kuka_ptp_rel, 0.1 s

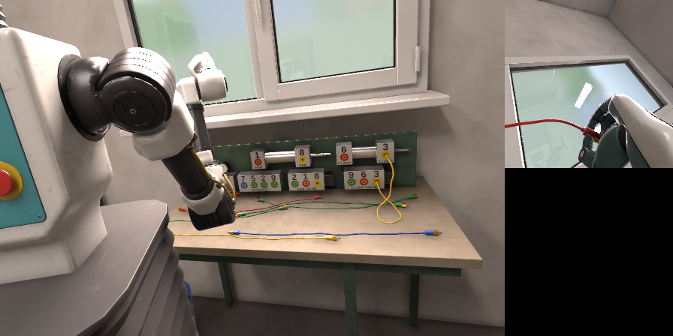R joints 30 8 130 13 -49 -39, 572 -245 504, 95 -26 -20, 32 58 75, 1, tips 18 35 105, 19 57 108, 6 45 62, -10 43 56, -22 42 51. Torso joints 335. Base. Camera -434 -326 478, 96 -1 -29, -6 -99 -14

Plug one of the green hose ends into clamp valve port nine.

PTP_REL {A1 0.66, A2 0.32, A3 0.63, A4 1.14, A5 2.72, A6 -2.93}
GRIP(0.0)
